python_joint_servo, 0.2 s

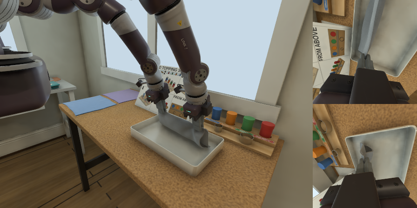R joints 14 35 69 41 16 17 61, 540 -295 109, 32 0 -95, -95 0 -32, 5. L joints -35 75 -3 71 -29 23 -29, 547 -105 111, 33 0 -94, -94 0 -33, 5. Torso joints 844. Base. Camera 73 -529 393, 67 65 -37, 70 -71 2
right.servo_j([0.252, 0.611, 1.204, 0.722, 0.279, 0.294, 1.065])
right.gripper.move(0.005)
left.servo_j([-0.618, 1.316, -0.046, 1.238, -0.512, 0.399, -0.500])
left.gripper.move(0.005)
torso.move(0.844)
base.move(0.000, 0.000, 0.000)

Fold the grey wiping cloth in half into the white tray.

right.servo_j([0.254, 0.608, 1.219, 0.721, 0.293, 0.283, 1.050])
right.gripper.move(0.004)
left.servo_j([-0.622, 1.314, -0.038, 1.245, -0.533, 0.389, -0.475])
left.gripper.move(0.004)
